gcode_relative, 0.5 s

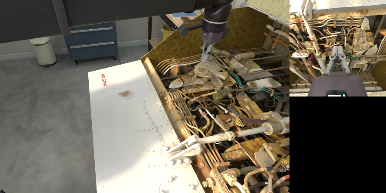R 661 808 1195, -1 0 -100, -69 72 1, 0. Camera 755 248 1502, -37 65 -66, 87 50 1

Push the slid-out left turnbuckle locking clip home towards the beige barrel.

G91 G1 X69.4 Y30.5 Z0.6 A0.2 B-0.3 C7.5 S0.0
